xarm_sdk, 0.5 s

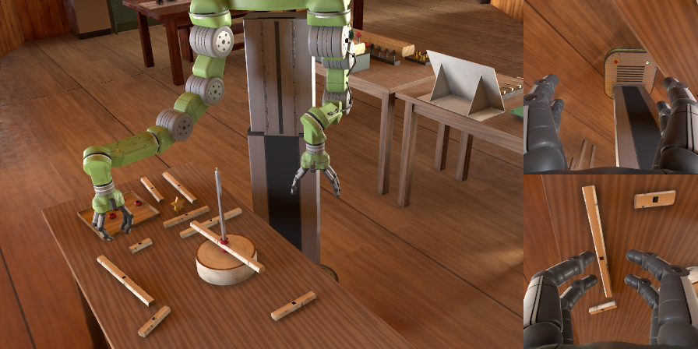R 538 -436 157, 3 6 -100, -75 66 1, 40, tips 18 -28 146, 18 28 146, -18 27 146, -18 -27 146. L 252 172 187, 0 0 -100, 0 -100 0, 126, tips 18 74 147, 18 -74 147, -18 -74 147, -18 74 147. Base. Camera 1833 368 1131, -85 -21 -48, -20 98 -6
right.set_servo_cartesian([538.1, -435.6, 157.3, 179.2, 3.9, -131.1])
right.set_gripper_position(267)
right.move_thumb(18.0, -27.8, 146.3)
right.move_index(18.4, 27.9, 146.3)
right.move_middle(-18.4, 27.1, 146.4)
right.move_ring(-18.4, -27.1, 146.3)
left.set_servo_cartesian([252.1, 171.6, 186.6, -180.0, 0.1, 0.0])
left.set_gripper_position(850)
left.move_thumb(18.4, 74.0, 146.6)
left.move_index(18.4, -74.1, 146.5)
left.move_middle(-18.4, -74.1, 146.5)
left.move_ring(-18.4, 74.1, 146.5)
base.move(0.0, 0.0, 0.0)

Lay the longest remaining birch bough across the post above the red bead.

right.set_servo_cartesian([555.1, -465.9, 156.4, 179.9, 0.0, -125.6])
right.set_gripper_position(266)
right.move_index(18.4, 28.0, 146.2)
right.move_middle(-18.4, 27.1, 146.3)
right.move_ring(-18.4, -26.9, 146.2)
left.set_servo_cartesian([251.9, 171.8, 186.5, -180.0, 0.1, 0.0])
base.move(0.0, 0.1, 0.0)
